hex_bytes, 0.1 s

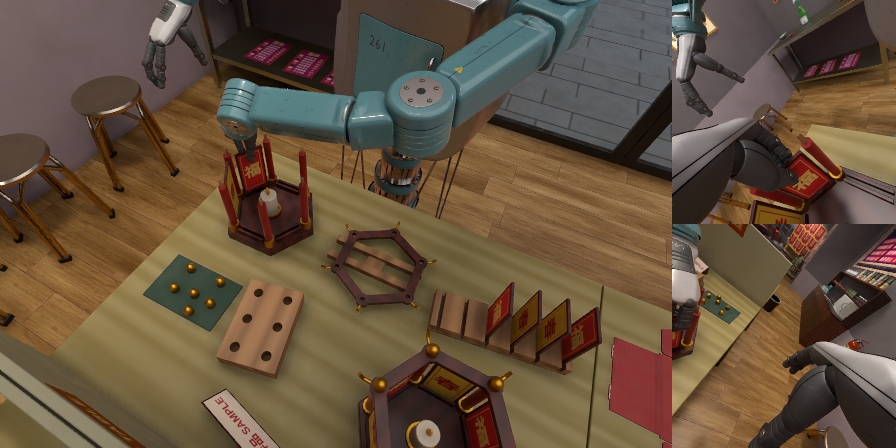R -333 465 770, 0 100 0, -66 0 -75, 96, tips 15 -12 123, 24 105 124, 6 106 125. L -176 560 607, 4 100 3, 54 0 -84, 2, tips 14 -38 125, 24 -55 126, 6 -54 126. Base. Camera 1500, 2 80 60, 100 -3 0

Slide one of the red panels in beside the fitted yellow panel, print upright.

8008008008008008000008008008008008008008008008007FF8007F0800800800FFF80D82680D8007E680D8007F380D800800800
